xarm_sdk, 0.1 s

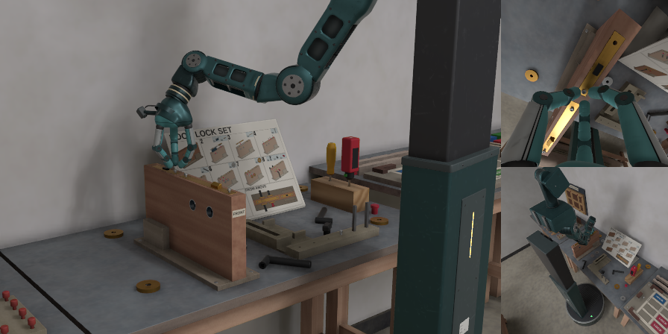R 496 236 239, 0 0 -100, -16 -99 0, 15, tips 0 -16 152, 14 8 152, -14 8 152. Base. Camera -689 1244 592, 66 -72 -23, -74 -68 0
arm.set_servo_cartesian([495.5, 236.0, 238.6, 179.8, -0.1, -9.4])
arm.set_gripper_position(89)
arm.move_thumb(0.0, -15.9, 152.0)
arm.move_index(13.7, 7.9, 151.8)
arm.move_middle(-14.1, 8.2, 152.2)
base.move(0.0, 0.0, 0.0)

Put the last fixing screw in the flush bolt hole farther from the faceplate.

arm.set_servo_cartesian([480.1, 216.3, 252.2, 181.4, 0.9, -7.6])
arm.set_gripper_position(100)
arm.move_thumb(0.0, -16.7, 152.4)
arm.move_index(14.5, 8.4, 152.3)
arm.move_middle(-14.2, 8.2, 152.2)
